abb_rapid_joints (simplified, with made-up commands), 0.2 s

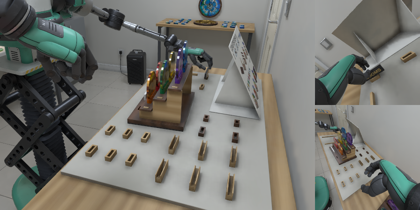R joints 87 68 -62 62 117 -91 -30, 505 -427 318, -24 31 -92, 82 58 -1, 32, tips 15 23 125, 24 71 125, 6 70 125, -10 40 66, -21 39 60. L joints 39 57 -45 70 48 -12 20, 649 444 61, 47 0 -88, -88 0 -47, 11, tips 19 -55 118, 21 -82 126, 4 -79 126, -10 -40 66, -22 -39 59. Torso joints 287. Base. Camera 825 -826 501, -28 84 -46, 95 32 1
T_ROB_R: MoveAbsJ [86.9,68.3,-61.9,62.1,116.8,-91.0,-29.8], v10, fine, tool0;
T_ROB_R: g_MoveTo 32.4;
T_ROB_R: Set_thumb [15.0,22.9,124.6];
T_ROB_R: Set_index [23.7,70.7,125.2];
T_ROB_R: Set_middle [6.4,70.0,125.3];
T_ROB_R: Set_ring [-9.8,40.1,65.8];
T_ROB_R: Set_little [-21.1,38.7,59.7];
T_ROB_L: MoveAbsJ [38.6,57.3,-44.6,70.1,47.7,-11.8,20.0], v10, fine, tool0;
T_ROB_L: g_MoveTo 10.6;
T_ROB_L: Set_thumb [18.5,-54.9,117.6];
T_ROB_L: Set_index [21.2,-81.7,125.7];
T_ROB_L: Set_middle [3.8,-79.3,125.9];
T_ROB_L: Set_ring [-9.7,-40.5,66.1];
T_ROB_L: Set_little [-21.7,-38.9,59.3];
Set_torso [286.9];
Set_base [0.0,0.0,0.0];

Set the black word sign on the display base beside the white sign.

T_ROB_R: g_MoveTo 32.8;
T_ROB_R: Set_thumb [14.9,22.5,124.4];
T_ROB_R: Set_index [23.6,71.3,125.5];
T_ROB_R: Set_ring [-9.9,40.3,65.4];
T_ROB_R: Set_little [-20.8,38.6,59.8];
T_ROB_L: g_MoveTo 14.6;
T_ROB_L: Set_thumb [18.5,-55.9,117.7];
T_ROB_L: Set_index [21.2,-87.7,125.7];
T_ROB_L: Set_middle [3.8,-84.3,125.9];
T_ROB_L: Set_ring [-9.8,-40.6,65.7];
T_ROB_L: Set_little [-21.5,-38.9,59.3];
Set_base [0.1,0.0,0.0];
